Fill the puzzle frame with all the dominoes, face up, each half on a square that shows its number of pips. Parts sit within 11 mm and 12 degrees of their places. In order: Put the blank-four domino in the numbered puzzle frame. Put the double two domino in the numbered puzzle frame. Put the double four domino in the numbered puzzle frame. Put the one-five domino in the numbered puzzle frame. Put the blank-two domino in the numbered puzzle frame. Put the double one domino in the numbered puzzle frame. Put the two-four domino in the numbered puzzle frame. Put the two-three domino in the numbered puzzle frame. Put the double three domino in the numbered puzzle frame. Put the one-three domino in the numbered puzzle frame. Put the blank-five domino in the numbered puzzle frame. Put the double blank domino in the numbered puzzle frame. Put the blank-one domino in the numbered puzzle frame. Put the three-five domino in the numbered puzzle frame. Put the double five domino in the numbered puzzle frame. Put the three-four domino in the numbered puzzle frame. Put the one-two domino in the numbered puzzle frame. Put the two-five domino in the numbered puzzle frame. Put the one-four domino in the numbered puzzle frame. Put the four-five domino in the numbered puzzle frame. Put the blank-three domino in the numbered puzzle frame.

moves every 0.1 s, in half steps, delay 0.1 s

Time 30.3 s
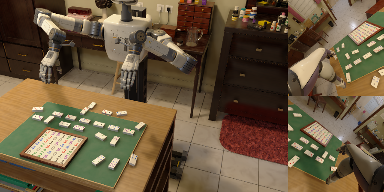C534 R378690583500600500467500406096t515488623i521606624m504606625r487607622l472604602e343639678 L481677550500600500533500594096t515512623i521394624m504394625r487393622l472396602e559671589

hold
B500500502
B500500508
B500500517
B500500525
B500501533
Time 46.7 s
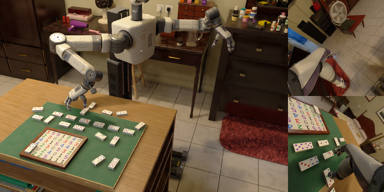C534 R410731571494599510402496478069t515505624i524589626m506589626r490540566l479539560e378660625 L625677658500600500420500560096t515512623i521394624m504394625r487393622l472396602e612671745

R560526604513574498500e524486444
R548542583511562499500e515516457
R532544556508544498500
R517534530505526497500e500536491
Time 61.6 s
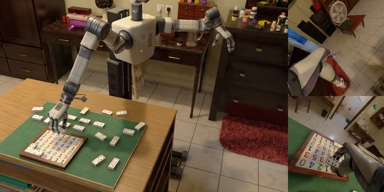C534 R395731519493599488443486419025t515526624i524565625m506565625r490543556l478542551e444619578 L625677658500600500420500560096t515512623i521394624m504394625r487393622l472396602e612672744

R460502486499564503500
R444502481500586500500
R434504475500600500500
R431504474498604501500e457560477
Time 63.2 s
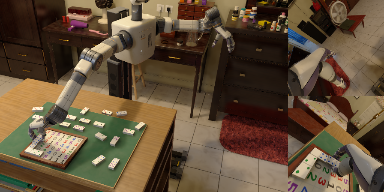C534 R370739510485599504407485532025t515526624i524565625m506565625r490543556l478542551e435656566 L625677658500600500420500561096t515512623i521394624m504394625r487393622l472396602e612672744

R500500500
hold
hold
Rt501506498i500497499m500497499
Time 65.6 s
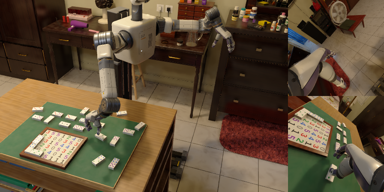C534 R440734521498600501418497557043t515518624i523575625m507576625r490540566l478539560e453633569 L626677658500600500420500560096t515512623i521394624m504394625r487393622l472396602e612672744

R530524503501504497500
R513508500
hold
R500500500
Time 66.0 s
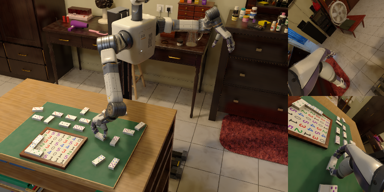C534 R446739521499600502419498559043t515518624i523575625m507576625r490540566l478539560e456637567 L625677658500600500420500560096t515512623i521394624m504394625r487393622l472396602e612672744

hold
R497496499
R486466498499498498500
R464438495496496496500
R427446492492492488500
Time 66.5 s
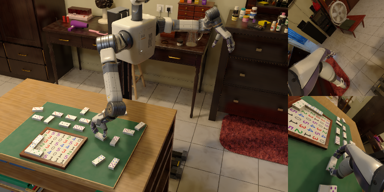C534 R445736521499600501419499558043t515518624i523575625m507576625r490540566l478539560e455635567 L626678658500600500420500560096t515512623i521394624m504394625r487393622l472396602e612672744

R394474488490488485500e419472526
R377494485490488485500e417486525
R373496482491486487500e419494526
R376498483492486488500e425506524
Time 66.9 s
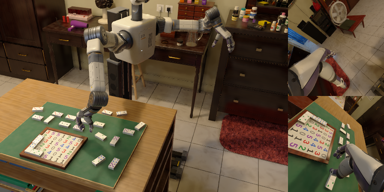C534 R426729518509599495415510552043t515518624i523575625m507576625r490540566l478539560e439628573 L625677658500600500420500561096t515512623i521394624m504394625r487393622l472396602e612672745

R376498483492486488500e432516520
R376500483495486489500e438526515
R376504483496486493500
R378506482496488496500
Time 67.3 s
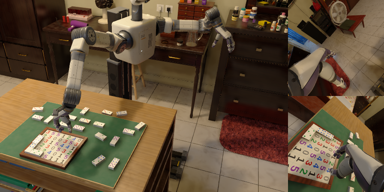C534 R401728515519598492412521543043t515518624i523575625m507576625r490540566l478539560e424632578 L626677658500600500420500560096t515512623i521394624m504394625r487393622l472396602e612672744

R382508482496488497500
R396510484496490497500
R420512488499492498500
R446514491498494501500
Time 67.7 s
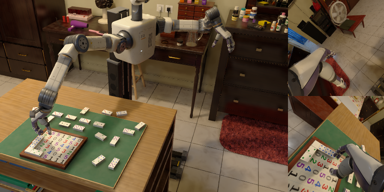C534 R377730511524597492409525534043t515518624i523575625m507576625r490540566l478539560e414642579 L625677658500600500420500561096t515512623i521394624m504394625r487393622l472396602e612672744

R469514495499496503500
R487508497
hold
hold
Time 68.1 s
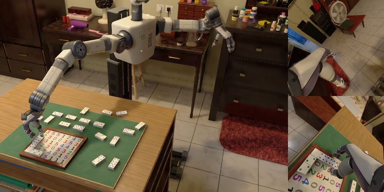C534 R369733510524597492408525531043t515518624i523575625m507576625r490540566l478539560e412649578 L625677658500600500420500560096t515512623i521394624m504394625r487393622l472396602e612672744

hold
R500512500
R500524500
R500526500
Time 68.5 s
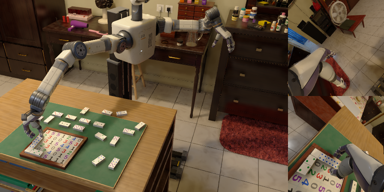C534 R369734510523597492408525531043t515518624i523575625m507576625r490540566l478539560e412650578 L625677658500600500420500560096t515512623i521394624m504394625r487393622l472396602e612672744

R500516500
R506508499
R512502496
R513500496
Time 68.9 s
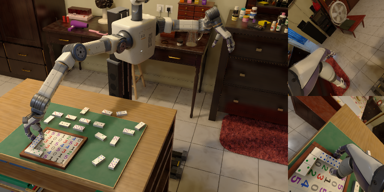C534 R370737510523597492408525532043t515518624i523575625m507576625r490540566l478539560e412652577 L625677658500600500420500560096t515512623i521394624m504394625r487393622l472396602e612672744

R511498495
R505492497
R500484500
R499470503
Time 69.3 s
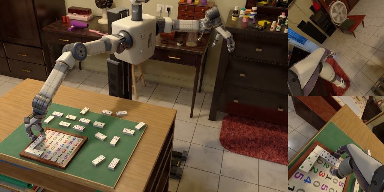C534 R372736509523597492408524531043t515518624i523575625m507576625r490540566l478539560e412652577 L625677658500600500420500560096t515512623i521394624m504394625r487393622l472396602e612672744

R501462502
R502470499
hold
hold
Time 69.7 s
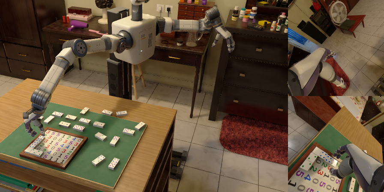C534 R372730510523597492408525532043t515518624i523575625m507576625r490540566l478539560e412647578 L625677658500600500420500560096t515512623i521394624m504394625r487393622l472396602e612672744

hold
R495502513502514504500e509494496
R488502535504532509500
R476500570510562515500
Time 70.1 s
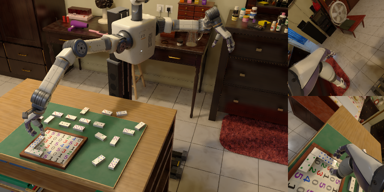C534 R371730511521597491410523538043t515518624i523575625m507576625r490540566l478539560e413647578 L625677658500600500420500560096t515512623i521394624m504394625r487393622l472396602e612672744

R467498601516588519500
R457496617520604519500
R456496618520606514500e473534509
R457502612517604507500e461544517
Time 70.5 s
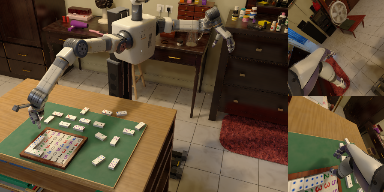C534 R363730532504600495448507585043t515518624i523575625m507576625r490540566l478539560e414646578 L626678658500600500420500560096t515512623i521394624m504394625r487393622l472396602e612672744

R461508606514596502500e468550511
R469512582509574500500e476544505
R481518552506548499500e480540510
R490522529502530499500e476532514
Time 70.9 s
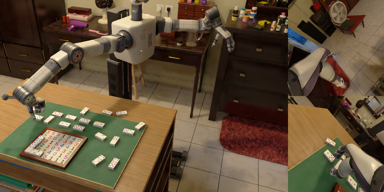C534 R355731551500600501507499600043t515518624i523575625m507576625r490540566l478539560e407654580 L625677658500600500420500561096t515512623i521394624m504394625r487393622l472396602e612672745

R491524527502524499500e475528517
R489522528502524499500e476526519
R490522525502522499500e481526516
R493520521502520499500e485524514
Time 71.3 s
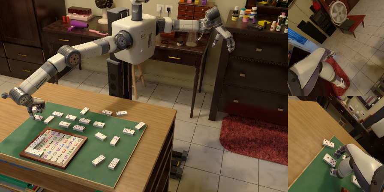C534 R353736557501600502525497597043t515518624i523575625m507576625r490540566l478539560e402660584 L625677658500600500420500560096t515512623i521394624m504394625r487393622l472396602e612672744

R495516516501514502500e484514512
hold
R499502503500502500500
hold
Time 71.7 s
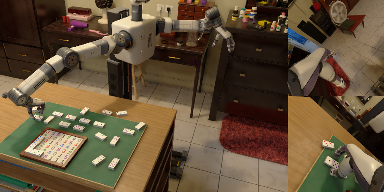C534 R352739560501600503533497594043t515518624i523575625m507576625r490540566l478539560e400663586 L625677658500600500420500560096t515512623i521394624m504394625r487393622l472396602e612672744

R500500500
hold
R500506500t500505500i500495500m500495500
R501518502
R503522501i500495500m500495500e494512505
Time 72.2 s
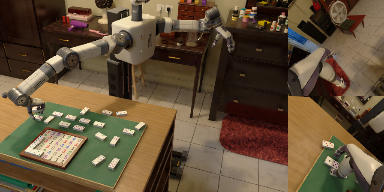C534 R352739560501600503533497594041t515519624i523574625m507574625r490540566l478539560e400664586 L625677658500600500420500560096t515512623i521394624m504394625r487393622l472396602e612672744

R500514500t500504500i500495500m500495500e480512519
R498508501i500495500m500495500e478512522
R499506503t500504500i500495500m500495500e487510513
Rt500504500i500494500m500495500e495504503
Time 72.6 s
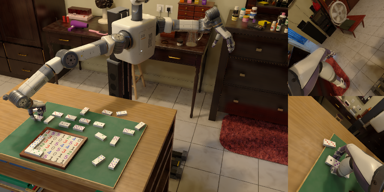C534 R352742560502600503533497594029t515524624i523567626m507568625r490540566l478539560e397666589 L625677658500600500420500561096t515512623i521394624m504394625r487393622l472396602e612672744

Rt500501500i500499500m500499500
R499492498t500505499i500498499m500498499l501500499
R500474500t501510498i499496498m499496498r500500497l501501498
R500464500t501512497i499495498m499495497l501500497
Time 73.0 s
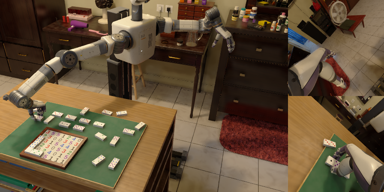C534 R352742560502600503533497594027t515524624i524565626m507566626r490540566l479539559e396666589 L625677658500600500420500560096t515512623i521394624m504394625r487393622l472396602e612672744

R500474500r500500497l501500497
Rt501512497i500494498m500494498r500500497
Ri500493499r500500497l500500498
Rr500500497l500500498
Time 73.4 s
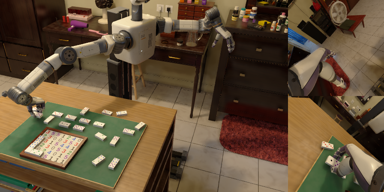C534 R352737560501600503533497594025t515526624i524565625m506565625r490540562l479539556e396663590 L626677658500600500420500560096t515512623i521394624m504394625r487393622l472396602e612672744

hold
R502498499r500501497l500501498
R506482490502488499500
R511464477502472499500
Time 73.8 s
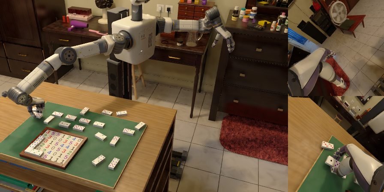C534 R352737560502600503533497594025t515525624i524565626m506565625r490540559l479539554e396663590 L625677658500600500420500560096t515512623i521394624m504394625r487393622l472396602e612672744

R524466450504442500500r499501498l500501499
R536480424506412499500
R546494408506396499500
R547498405505392502500r500502499l500501499e510482493
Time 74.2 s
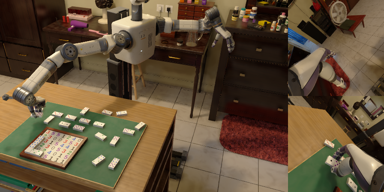C534 R357731551501600506495494600025t515525624i524565626m506565625r490542557l478541552e399657587 L625677658500600500420500560096t515512623i521394624m504394625r487393622l472396602e612672744

R548498407504390503500
R546496408504392503500
R546498408504392503500
R548500407501390502500
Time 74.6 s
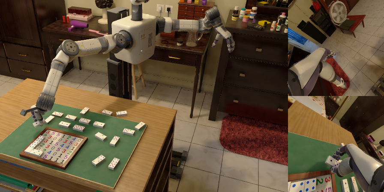C534 R366730532494599508427490568025t515525624i524565626m506565625r490543556l478542551e401654586 L625677658500600500420500561096t515512623i521394624m504394625r487393622l472396602e612672744

R546502408499390503500
R545502411499392503500
R545504411499392503500
R545504411498390501500
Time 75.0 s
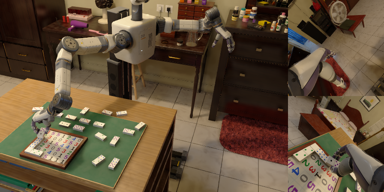C534 R375731513487599502401487497025t515525624i524565626m506565625r490543556l478542551e400650587 L625677658500600500420500561096t515512623i521394624m504394625r487393622l472396602e612672744

R545506411498390501500
R543508414499392498500
R534510425499408498500
R526510440497426499500
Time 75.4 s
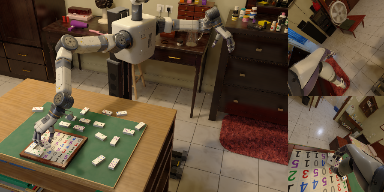C534 R385732494488599493432487428025t515525624i524565626m506565625r490543556l478542551e400649589 L625677658500600500420500560096t515512623i521394624m504394625r487393622l472396602e612672745

R517512458497450499500
R510512475497470499500
R504512489497486499500
R500514496
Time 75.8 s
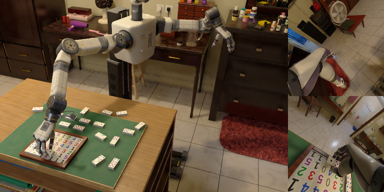C534 R389734484492599489465487407025t515525624i524565626m506565625r490543556l478542551e400653587 L625677658500600500420500560096t515512623i521394624m504394625r487393622l472396602e612672745

R495518498
R494524496
R494522496
R496514497
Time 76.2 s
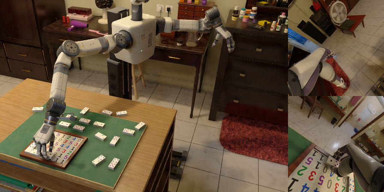C534 R389738483493599488467486407025t515525624i524565626m506565625r490543556l478542551e401655585 L625677658500600500420500560096t515512623i521394624m504394625r487393622l472396602e612672745

R497504499
hold
hold
Ri498493498
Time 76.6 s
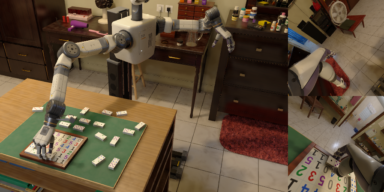C534 R389739483493599488467486407025t515526624i524565626m506565625r490543556l478542551e402656585 L625677658500600500420500560096t515512623i521394624m504394625r487393622l472396602e612672745

Rt501509498i498494498m500496499
Rt500503499i500498499m500498499
Rt500499500i501501500m500501500
Rt500497500i501503500m500503500
